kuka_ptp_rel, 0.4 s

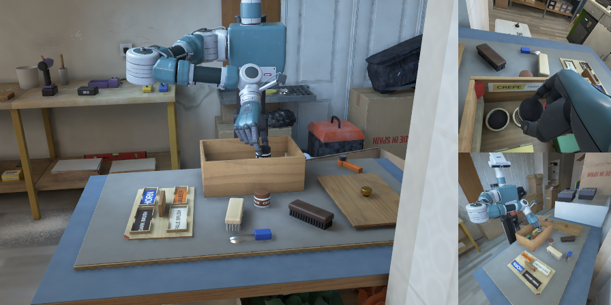R joints 88 32 -99 125 -142 87 -54, 492 24 119, 16 30 -94, 93 -36 5, 23, tips 16 20 124, 15 71 125, 7 45 62, -10 43 56, -22 41 51. Torso joints 712. Base. Camera 1640 -23 557, -93 -4 -36, -3 100 -2

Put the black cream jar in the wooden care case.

PTP_REL {A1 -4.11, A2 -8.74, A3 -2.02, A4 -8.14, A5 -3.84, A6 -0.20, A7 2.83}
GRIP(7.8)
